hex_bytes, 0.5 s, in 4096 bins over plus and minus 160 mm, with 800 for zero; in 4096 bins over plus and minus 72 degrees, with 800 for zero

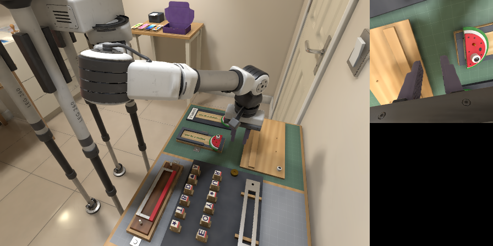R 171 495 476, -1 100 1, -93 -1 36, 28. Base. Camera 563, -2 66 75, 100 3 0

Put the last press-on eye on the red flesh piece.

9542DB869800800800BED800800800
